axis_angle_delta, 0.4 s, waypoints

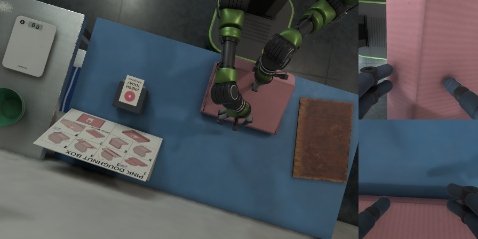R 674 -41 107, 36 6 -93, 13 -99 -2, 72, tips 0 -45 145, 12 44 146, -12 44 146. L 471 -7 153, -11 0 -99, 99 -1 -11, 65, tips 0 42 145, 12 -40 147, -12 -40 147. Base. Camera 768 -239 1377, -3 -1 -100, -29 96 0

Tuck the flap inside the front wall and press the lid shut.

right position: 2.1 3.3 -5.6; rotation: -0.41 0.91 0.00 3.6; gripper: 7.4; thumb: 0.0 -0.1 0.0; index: 0.0 0.1 0.0; middle: 0.0 0.1 0.0
left position: 0.1 0.0 -0.6; rotation: -0.05 -1.00 0.00 7.5; gripper: 5.3; thumb: 0.0 -0.8 -0.1; index: 0.0 0.6 -0.1; middle: 0.0 0.6 -0.1
base: 0.0 0.0 0.0
